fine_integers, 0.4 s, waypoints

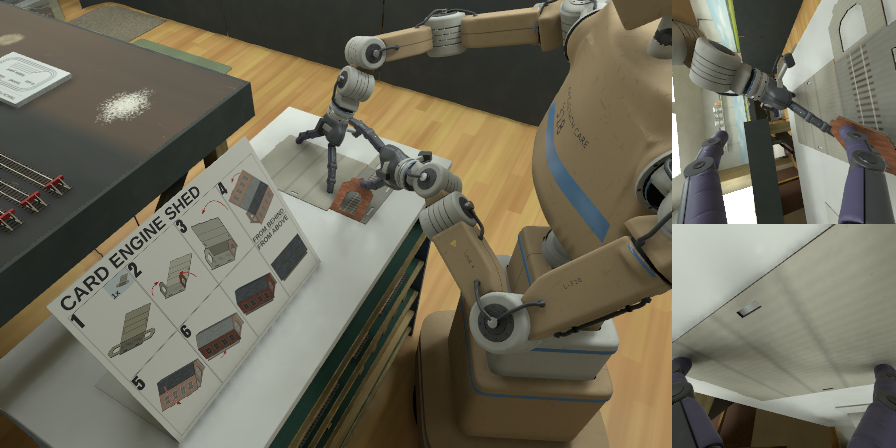R 587 -221 -2, 43 23 -87, -46 89 0, 126, tips 0 -101 126, 0 103 128. L 468 -122 126, 61 -73 -31, -20 24 -95, 126, tips 0 73 146, 0 -74 147. Base. Camera 460 736 807, 5 -69 -72, -100 -6 0
58682,-22106,-178,-6276,25632,1701,12610,0,-10148,12616,0,10263,12825,46791,-12157,12601,-7666,21278,-15401,12610,0,7349,14635,0,-7406,14655,0,0,0

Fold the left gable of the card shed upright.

58583,-22118,-706,-6263,25687,1770,12610,0,-9989,12801,0,9935,13086,45947,-13656,9077,-7689,21249,-15423,12610,0,7341,14640,0,-7410,14652,4,-16,-1
